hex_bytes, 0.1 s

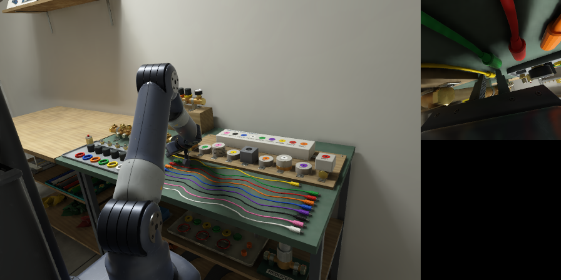R -213 486 1101, -52 60 61, -76 0 -65, 24. Base. Camera 1362, -3 37 93, 100 8 0

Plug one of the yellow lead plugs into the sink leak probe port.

800800800800800800C70800800800
